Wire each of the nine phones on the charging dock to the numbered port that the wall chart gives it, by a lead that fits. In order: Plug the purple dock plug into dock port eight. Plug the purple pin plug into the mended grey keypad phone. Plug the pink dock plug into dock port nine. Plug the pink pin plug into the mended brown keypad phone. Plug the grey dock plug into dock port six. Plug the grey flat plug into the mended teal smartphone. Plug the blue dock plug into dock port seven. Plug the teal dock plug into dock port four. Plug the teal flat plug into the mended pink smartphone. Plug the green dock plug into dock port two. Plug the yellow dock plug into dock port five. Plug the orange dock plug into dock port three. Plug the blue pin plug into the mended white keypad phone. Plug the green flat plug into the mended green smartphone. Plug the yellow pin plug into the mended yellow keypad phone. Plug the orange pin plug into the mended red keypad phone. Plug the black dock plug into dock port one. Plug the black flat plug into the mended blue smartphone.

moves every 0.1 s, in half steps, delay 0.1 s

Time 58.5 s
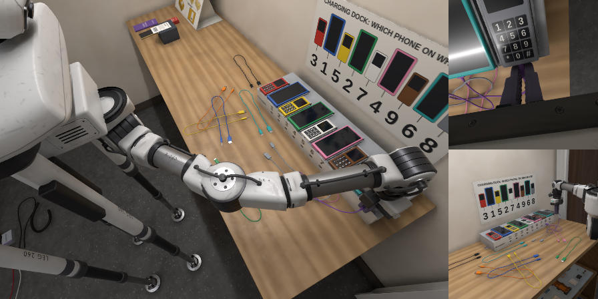C556 R576666302500600500543500410007e486613301

hold
hold
hold
R496488501500500500508
R486466498
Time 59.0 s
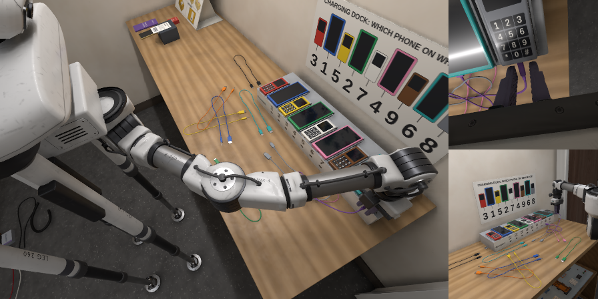C556 R576666302500600500543500410025e485612300

R463460504500492500500
R432474518500476500500e445484430
R413496529500452500500
R407508533499426502500
R411514535501410502500e440512443
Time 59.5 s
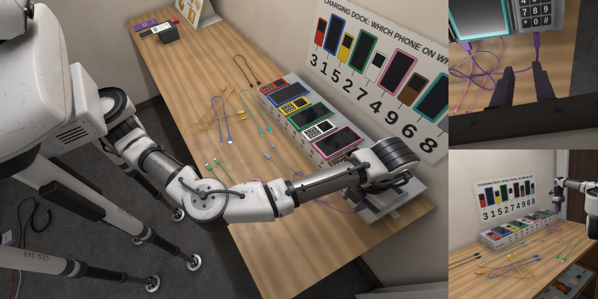C556 R564660305501600499557499418027e476610288

R413516533501406502500e442512450
R416516532501406502500e446510457
R418514532500406500500e449512462
R418520532499404502500e451514467
R418516532501404502500e451512469
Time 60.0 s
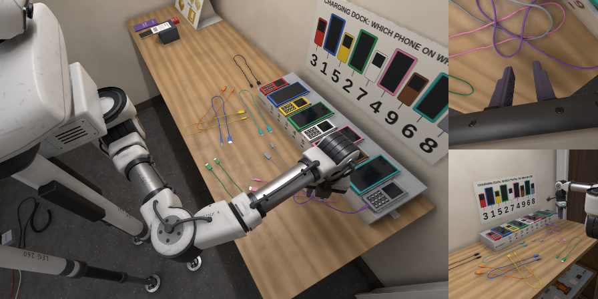C556 R543664313501600499599499483027e461613275

R418516532501404502500e452516471
R418516532502406501500e453516474
R418516532500406500500e457512477
R418516532499406502500e456514479
R415518534499410502500
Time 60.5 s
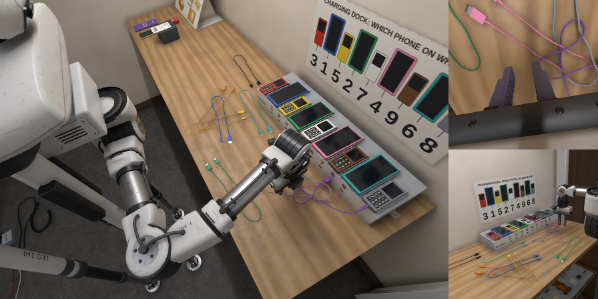C556 R522668321501600500578500562027e449616268

R411522535502418501500e455516483
R423530530502438501500
R451538519500464500500
R476536510499484502500
hold
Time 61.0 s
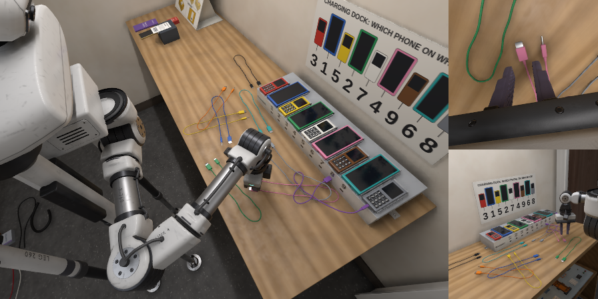C556 R502675329501600500527500596027e439621264

R498506499
hold
hold
hold
R502512501e498500499
R502526501e496506499
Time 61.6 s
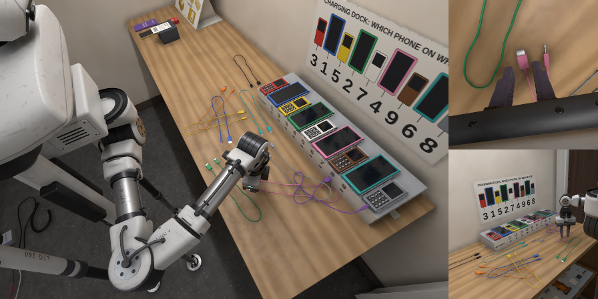C556 R502677329500600500526500597027e439622264

R502534501
R500532500
R500520500
R500512500
hold
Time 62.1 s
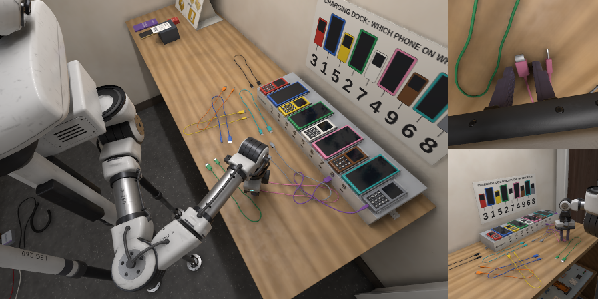C556 R502684329500600500526500597027e439624265

hold
R500500500
R500500500500500500473
hold
hold
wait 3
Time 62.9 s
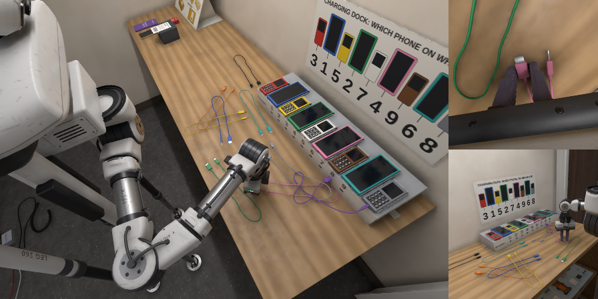C556 R502684329500600500526500597015e439625265

hold
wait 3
R500472500500502500500
R504444499500508500500
R524434495500530500500
R546444491500554500500e531472509
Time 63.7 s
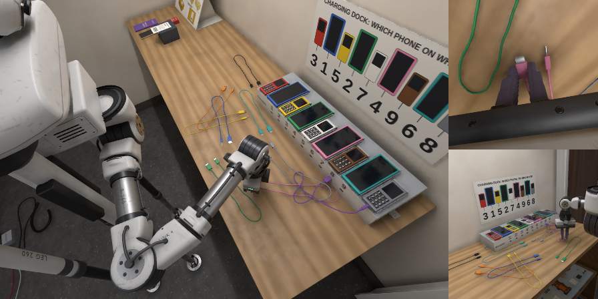C556 R503679329500600500528500596015e439622265

R564466487500576500500e540476514
R571484485500588500500e541488516
R573496484500594500500e543498519
R573498484500594500500e541496518
R573500486500594500500e542496521
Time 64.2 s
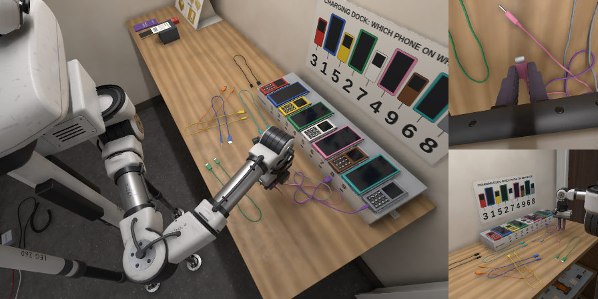C556 R518671326500600500581500559015e448618268

R573496486501594498500e541498522
R573498486500594500500e543498525
R573500484500594500500e544500527
R573498484498594499500e545498530
R573498484498594499500e545496532
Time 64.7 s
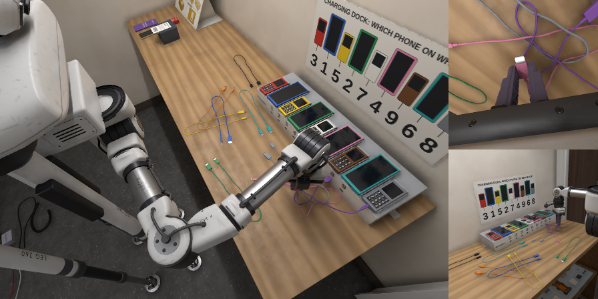C556 R538670321499600501596501472015e462617276

R575496484499594498500e546492534
R577498485501592498500e549496539
R576512489501576498500e548504541
R573526492500556500500e551508548
R553542497498530499500e539516538
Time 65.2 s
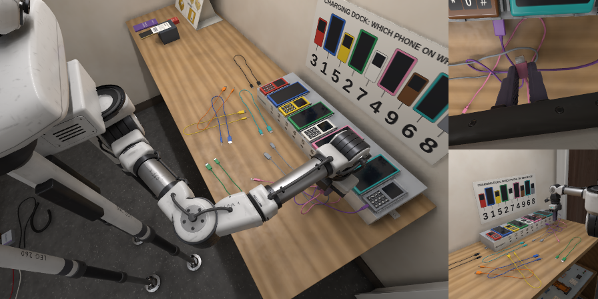C556 R555670318500600501555501416015e472617284

R532542503
R512534503499502498500
R503512503
hold
hold
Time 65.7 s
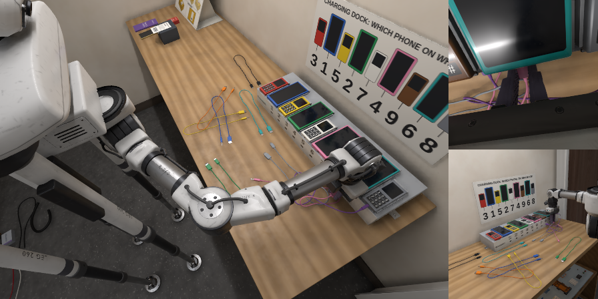C556 R563678318500600500542500409015e477620290

hold
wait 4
R506502502
R511502505
R517502507
R517500507
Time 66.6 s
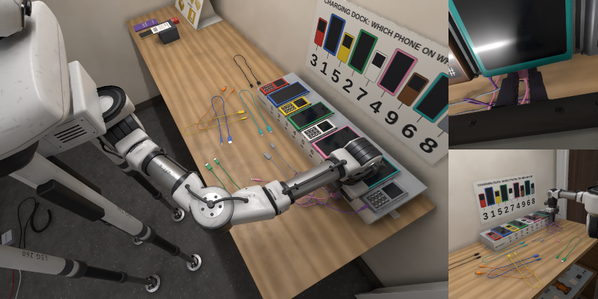C556 R564679319500600500543500410015e478620291

R518500509
R520500510
R519500507
R513500506
R504500501
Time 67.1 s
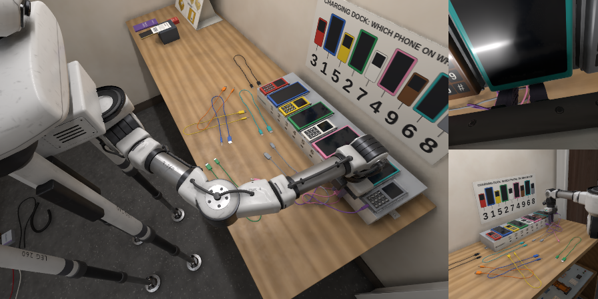C556 R567679320499600499543500410015e481620295

R498500499
hold
R498500499
hold
hold
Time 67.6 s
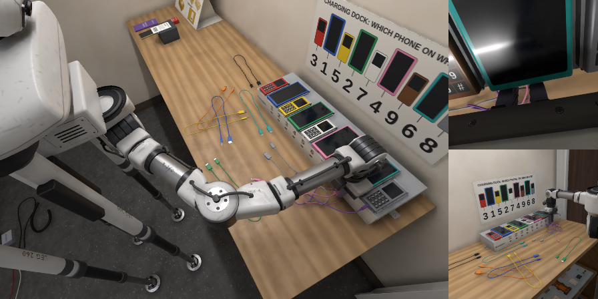C556 R567679320500600500543500410015e480621293

R498500499500502500512
hold
hold
hold
hold
hold
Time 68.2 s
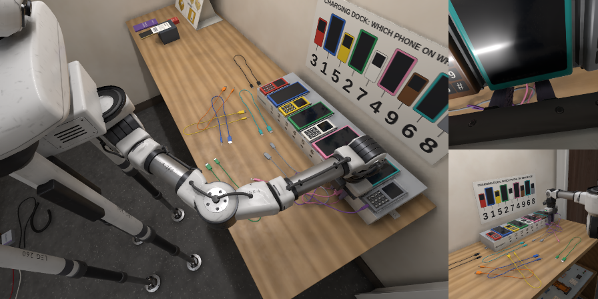C556 R567679320500600500542500409027e480621293

R496486499
R488464497500498500500
R466456501500488500500e479478473
R438468511500468500500e459484455
R423486521500446500492e454494451
R424496524499426502500e456502458
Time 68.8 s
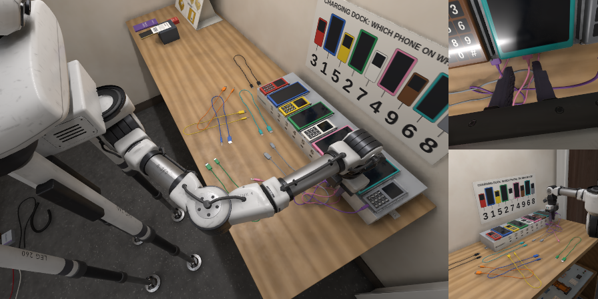C556 R560672320501600500550499414027e476617288

R429500521499414502500e459500463
R431502522501408502500e461502468
R432502520501408502500e463502470
R435498523500408500500e464496473
R434502520500408500500
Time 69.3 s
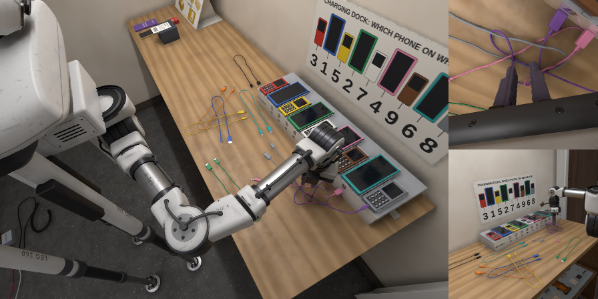C556 R542671326501600500595499469019e465617278

R434498520499408502500
R434500520499408502500e470504481
R434502520500408500500e468496480
R434500520500410500500
R434500520499410502500
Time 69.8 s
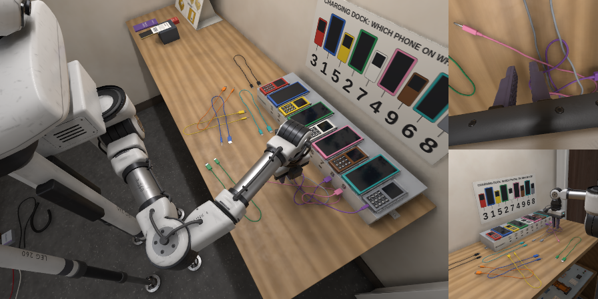C556 R525672331501600500588499548019e456618272

R431500522499410502500
R426506524500414500500e469504485
R434516520500432500500e469508485
R456530514500458500500e481514493
R479532508501482502500e492516498
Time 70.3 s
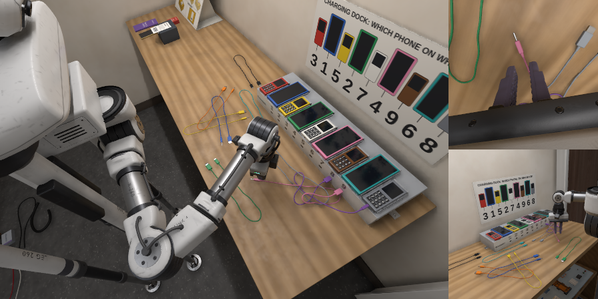C556 R508673337501600500532500595019e449619268

R493520502
hold
R500500500500500500500
hold
R500506500
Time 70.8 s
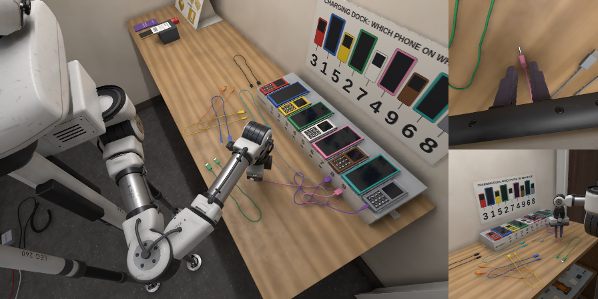C556 R505677338500600500524500597019e447621268

R501518498500502500500
R501528498
R501532498
R500528500
R500518500
